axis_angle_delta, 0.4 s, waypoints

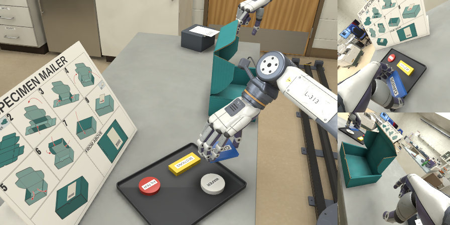R 621 -289 936, 15 14 -98, 72 67 21, 45, tips 15 6 124, 15 88 125, 7 43 74, -10 40 66, -21 39 59. L 613 302 859, 1 0 -100, -81 -59 -1, 70, tips 15 -8 125, 21 -93 126, 4 -93 125, -13 -92 121, -28 -92 108. Base. Camera 568 912 1374, 23 -79 -57, -96 -28 0

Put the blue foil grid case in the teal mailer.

right position: 0.0 0.0 0.0; gripper: 4.5; thumb: 0.0 0.0 0.0; index: 0.0 0.0 0.0; middle: 0.0 0.0 0.0; little: 0.0 0.0 0.0
left position: -6.4 -15.6 2.8; rotation: -0.01 0.01 -1.00 19.1; gripper: 5.6; thumb: 0.0 -1.6 -0.1; index: 0.0 0.8 0.1; middle: 0.0 0.6 0.0; ring: 0.0 0.1 0.0; little: 0.0 0.0 0.0
base: 0.0 0.0 0.0
